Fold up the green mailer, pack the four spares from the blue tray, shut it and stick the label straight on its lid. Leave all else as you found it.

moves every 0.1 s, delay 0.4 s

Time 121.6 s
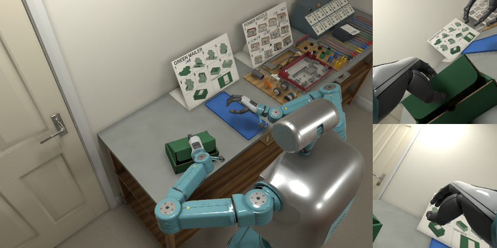C550 R554788523420556521459423549022t516530623i521566624m504569624e671763517 L510804466494590544533543416047t515483624i521422625m504420625e485761361

L501505496483500495500t500502500i500499500m500501500e498480517
L501506496483500495500t500504500i500498500m500499500e498479517
L502507496482500495500t500504500i500497501m500499500e500484520
L502509497481500495500t500504500i500497500m500498500e501487523
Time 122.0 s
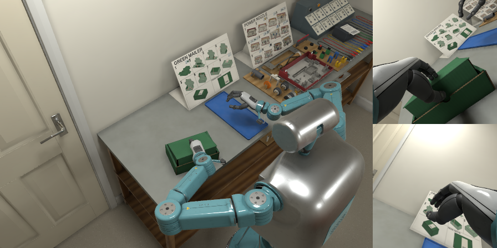C550 R555787525421557524460424551019t516532623i521564624m504567625e671763517 L512808463497594533535532412044t516481624i521423625m504420625e484758364

L502508498482500496500t500503500i500497500
L500502498487500497500t500506500i500495500m500496500
L498493499493500498500m500496500
L494484498m500496500
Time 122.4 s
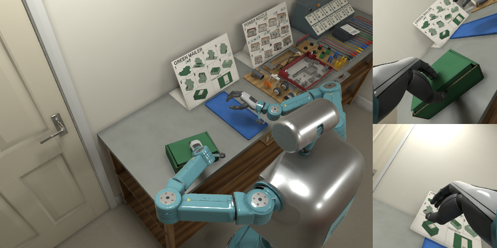C550 R555787525421557524460423551026t515526625i521567625m504568626e671763517 L512810460503600508536506407051t516484624i521421626m504417625e484750371

L489475499500503500500t499500500i500501500m500502500
L480473502501509501500t500499500m500505500
L470475506502517501500t500496500i500502500m500503500
L461478510503524500500i500504500m500505500
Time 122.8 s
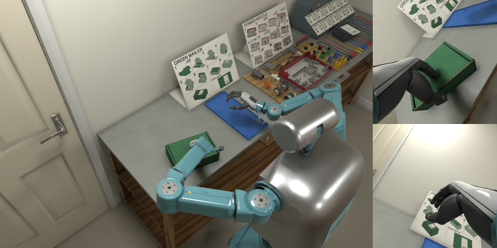C550 R554787525421557524460423551026t515526625i521567625m504568626e671763517 L512810459507599492536489407060t515490624i521416626m504413625e484746375

L455479513503529500500t500495500i500503500m500501500
L452480515504532501500t501483498i500511499m500506499
L453482516504533502500t500496500i500504500m500504500
L456485515504531502500t500498500i500504500m500505500
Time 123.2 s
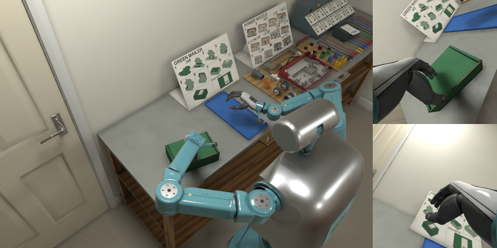C550 R555787525421557524460423550026t515526625i521567625m504568626e671763517 L502799460505600492520491402057t515488624i521417626m504416625e484743370

L460487513504529501500t499501501i500503500m500504501
L469490510504523501500m500504501
L479494507503515501500m500505500
L489497503501507501500t500496499i500503499m500502499
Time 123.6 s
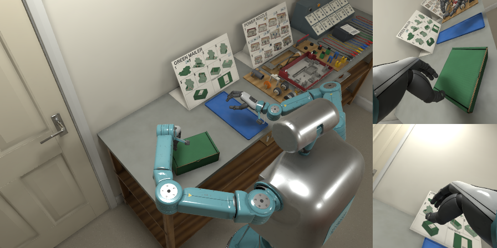C550 R555787525421557524460423551026t515526625i521567625m504568626e671763517 L483791466502600496475496403040t516478624i521425625m504421625e484745377

L495499501t501488498i500509499m500504499
Lt500498500i500501500m500501500
L499501500500500501500t500503501i500498501
hold
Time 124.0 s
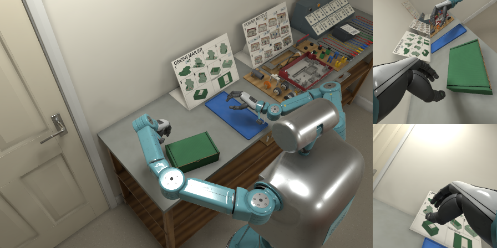C550 R554787525421557524460424551026t515526625i521567625m504568626e671763517 L471787470501600500448501414037t515479624i521428625m504426625e487746389

hold
L500500500
hold
B500499500
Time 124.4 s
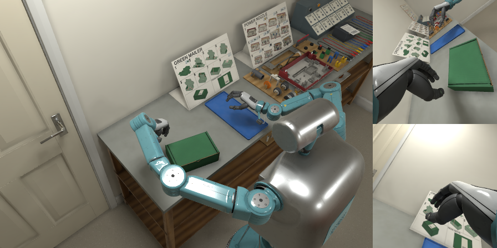C550 R554787525421557524460423551026t515526625i521567625m504568626e671763517 L471787470500600500448500415032t515476624i521430625m504428625e487746389

B500495500
B499490499
B499485499
B499480499
B499476498
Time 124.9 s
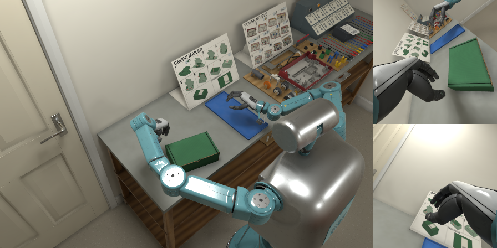C550 R555787525421557524460423550026t515526625i521567625m504568626e672763518 L471787471500600500448500415035t515478625i521429626m504428625e488746390

B499472498
B499468498
B498464498
B498461497
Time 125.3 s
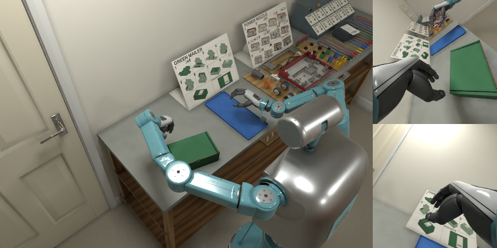C550 R562787531421557524460423551026t515526625i521567625m504568626e679763523 L478787477500600500447500415035t515478625i521429626m504428625e494746396

B498457497
B498453497
B497450497
B497447497
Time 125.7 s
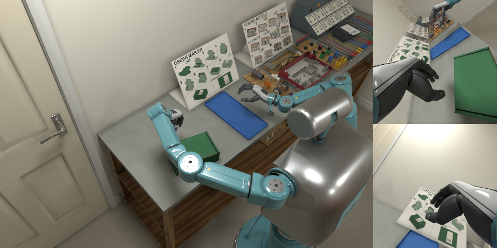C550 R575787542421557525461423551026t515526625i521567625m504568626e691763533 L490787488500600500447500415035t515478625i521429626m504428625e506746407

B497443496
B497440496
B497438496
R500500500 B497436496
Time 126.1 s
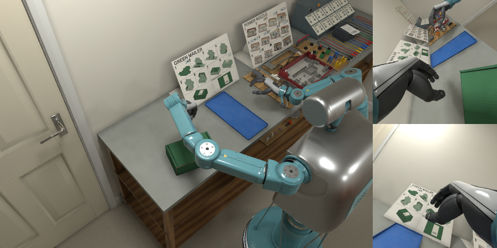C550 R593787556422557525461423551026t515526625i521567625m504568626e709763546 L508787503500600500446500416035t515478625i521429626m504428625e523746422

B497434496
B497432496
B497430495
B496429495
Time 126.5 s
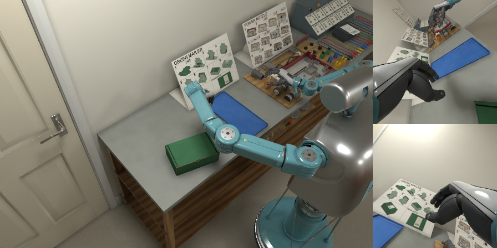C550 R616787574422557526462423552026t515526625i521567625m504568626e732763563 L530787523500600500445500417035t515478625i521429626m504428625e544746441

B496428495
B496427496
B497426496
B497426495
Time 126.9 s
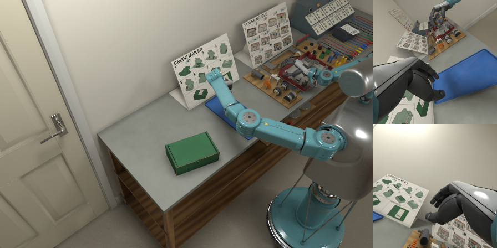C550 R642787594422557527463424552026t515526625i521567625m504568626e758763581 L556787544500600500444500417035t515478625i521429626m504428625e568746462

B496426495
B496426495
B496426495
L500500500 B497427495
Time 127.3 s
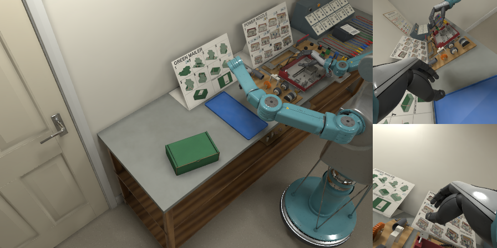C550 R670787615423557529463424553026t515526625i521567625m504568626e786763600 L583787566500600500443500418035t515478625i521429626m504428625e594746484

B497428495
B497430496
B496431496
B496433496
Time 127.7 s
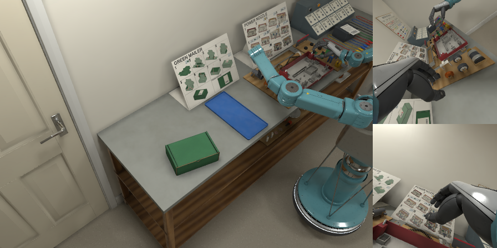C550 R698787635423557530464424553026t515526625i521567625m504568626e814763619 L610787588500600500441500419035t515478625i521429626m504428625e621746505

B497435496
B497437496
B497439496
B497442496
